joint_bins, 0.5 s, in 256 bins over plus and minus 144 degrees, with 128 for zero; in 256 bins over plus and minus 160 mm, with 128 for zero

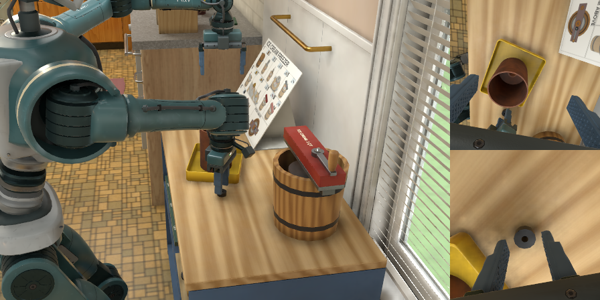R joints 81 3 -113 70 -90 65 -63, 469 19 34, -1 0 -100, -74 -68 0, 41. L joints 107 32 -108 64 -73 89 -83, 584 244 290, 0 0 -100, 92 -39 0, 110. Torso joints 412. Base. Camera -91 -1069 786, 41 79 -46, 89 -46 1

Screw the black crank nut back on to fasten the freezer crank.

126 127 127 126 127 127 127 95 128 128 128 128 128 128 128 254 128 128 128 128
